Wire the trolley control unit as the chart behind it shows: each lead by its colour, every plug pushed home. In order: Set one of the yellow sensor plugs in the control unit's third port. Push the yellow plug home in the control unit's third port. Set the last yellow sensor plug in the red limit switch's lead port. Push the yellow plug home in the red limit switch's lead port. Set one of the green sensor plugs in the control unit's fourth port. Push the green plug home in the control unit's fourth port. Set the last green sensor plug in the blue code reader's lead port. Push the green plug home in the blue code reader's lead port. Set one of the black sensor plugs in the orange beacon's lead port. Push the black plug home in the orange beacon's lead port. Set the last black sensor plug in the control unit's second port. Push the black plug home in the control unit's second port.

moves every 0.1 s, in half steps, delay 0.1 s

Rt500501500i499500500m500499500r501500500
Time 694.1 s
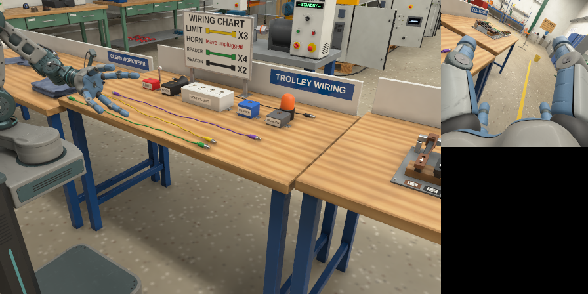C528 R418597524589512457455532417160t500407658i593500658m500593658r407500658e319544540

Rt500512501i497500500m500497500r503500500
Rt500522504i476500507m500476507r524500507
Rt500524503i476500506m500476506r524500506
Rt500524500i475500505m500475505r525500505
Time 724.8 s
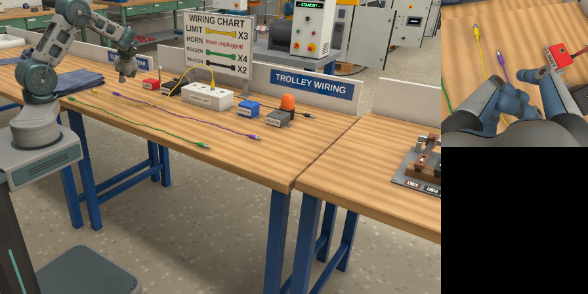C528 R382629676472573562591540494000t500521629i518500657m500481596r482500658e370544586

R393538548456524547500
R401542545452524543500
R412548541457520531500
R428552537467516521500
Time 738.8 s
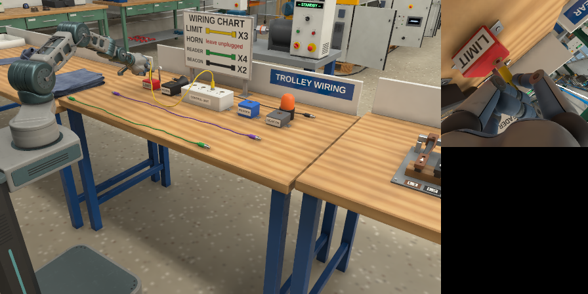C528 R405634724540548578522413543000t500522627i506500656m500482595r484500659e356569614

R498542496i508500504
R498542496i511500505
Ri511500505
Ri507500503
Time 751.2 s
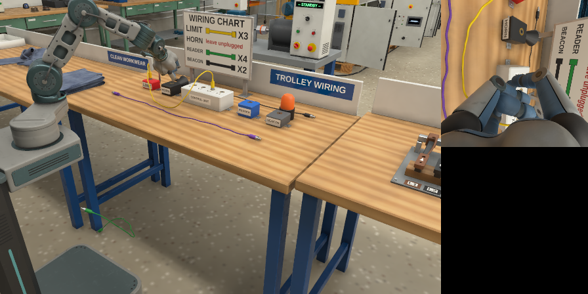C528 R445618653516567572590460517000t500522627i506500652m500482595r492500654e384542573

hold
R500500500500500500500
hold
hold
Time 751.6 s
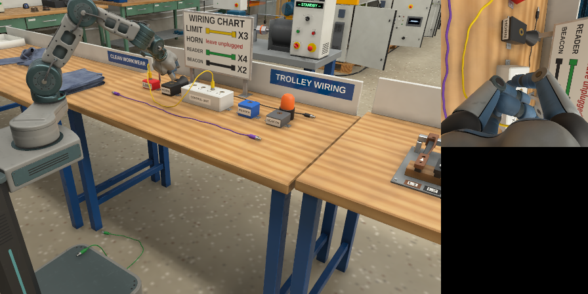C528 R445618653517567572590460516000t500522627i506500652m500482595r492500654e383542573

hold
hold
hold
hold
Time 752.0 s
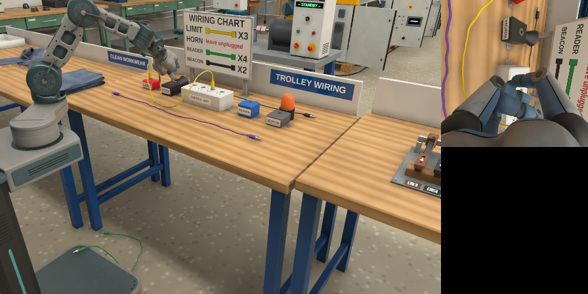C528 R445618653517567572590460516000t500522627i506500652m500482595r492500654e383542573

hold
hold
hold
hold
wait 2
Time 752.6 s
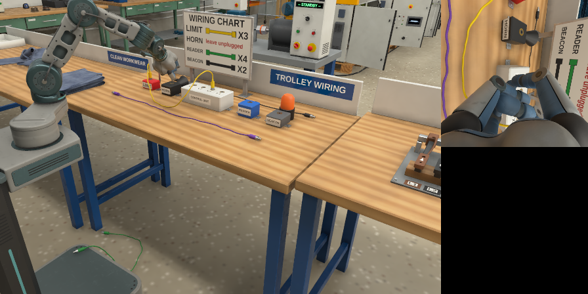C528 R445618653517567572590460516000t500522627i506500652m500482595r492500654e383542573

R477496504
R449492508500500503500
R411488510500504511500
R386488508501506523500
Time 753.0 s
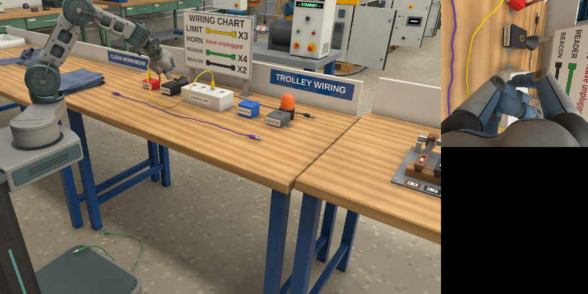C528 R438617654516567572591462516000t500522627i506500652m500482595r492500654e379541573

R370488508501510537500
R367492505500514547500
R366496501496514548500
R364498496495514547500
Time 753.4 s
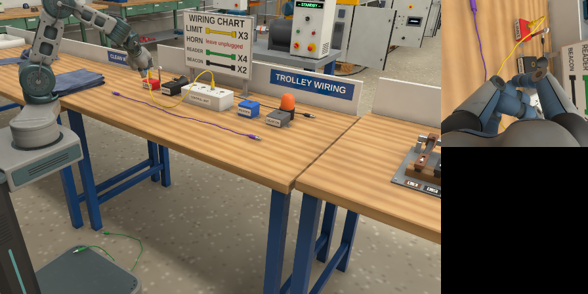C528 R410615655503569572599488507000t500522627i506500652m500482595r492500654e365535570

R364502494493514546500
R367506491490514543500
R367512488487514543500
R365516484486514542500
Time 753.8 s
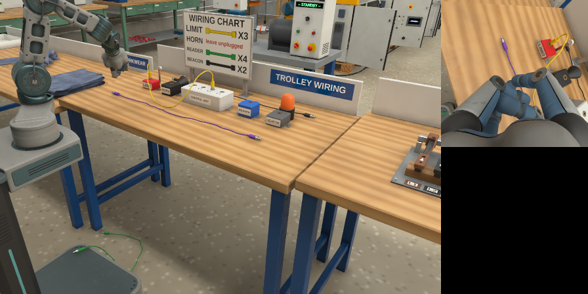C528 R381616653488572568598520496000t500522627i506500652m500482595r492500654e352532567

R368520481483516539500
R370526478482516537500
R372532474480516536500
R374538471479516535500
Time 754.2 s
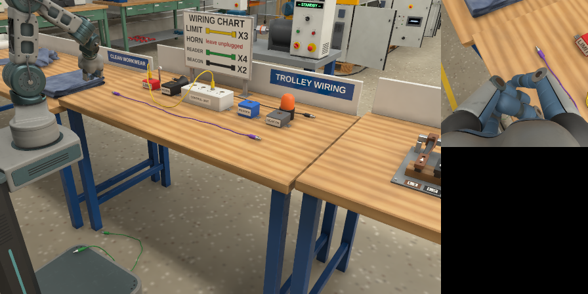C528 R352621648475575562587546480000t500522627i506500652m500482595r492500654e341530563

R377546468477516533500
R383552465476518532500e469510504
R388560462474518531500e468516508
R391566456474518528500e474520514
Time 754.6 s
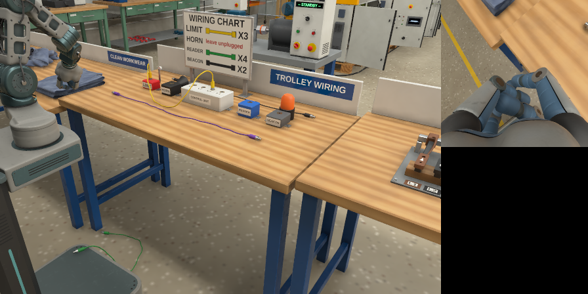C528 R326632641463577552570560461000t500522627i506500652m500482595r492500654e333531562

R399574453478516521500e475526515
R408582452484512515500e477532519
R418582451489506509500e478536518
R433576454e481536521
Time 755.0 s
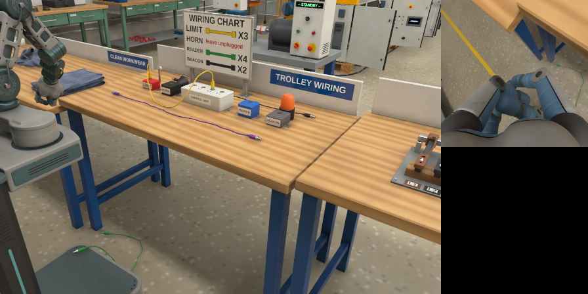C528 R304648631457578545556562445000t500522627i506500652m500482595r492500654e328536566

R455560466e487528520
R471540476500500500500e492524517
R488522486e496514507
Re497506500
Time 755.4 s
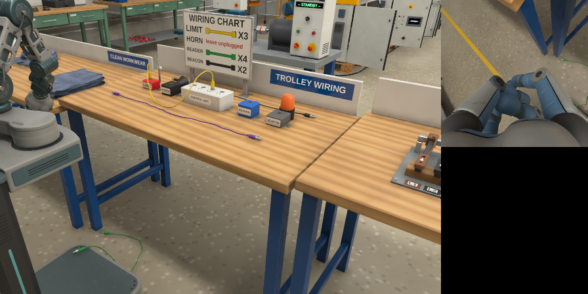C528 R295660624456579544555562444000t500522627i506500652m500482595r492500654e325543570

hold
hold
Ri509500505r492500504
Ri512500506r490500504
Ri511500505
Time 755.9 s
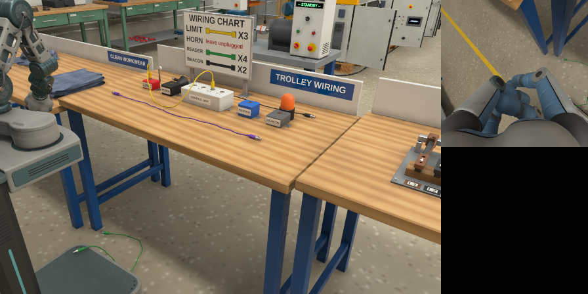C528 R295660624457579544555562444000t500522627i507500653m500482595r491500654e325544570

hold
hold
hold
hold
hold
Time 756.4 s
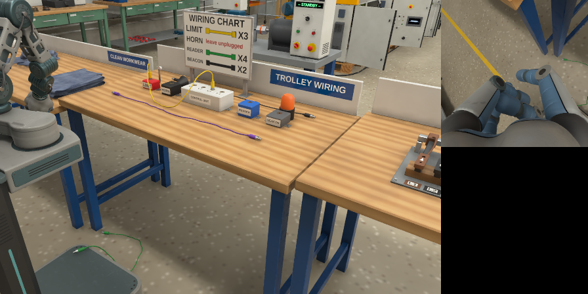C528 R295660624457579544555562444000t500522627i518500658m500482595r483500657e325544570

hold
R500502500
R500506500
R500512500e497512497
R500518500e498518496
R500524500e497526494
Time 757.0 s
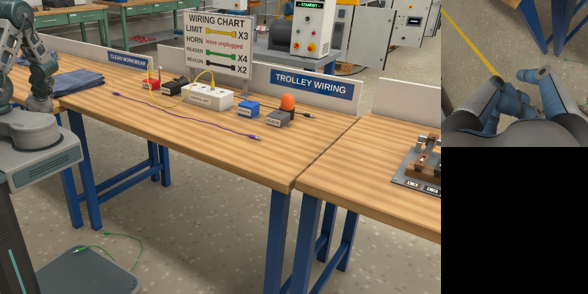C528 R295662624457579544555562444000t500522627i518500658m500482595r483500657e325545571

R500532500e499532499
R500538500e499540499
R500544500e499544499
R500548500e499550499
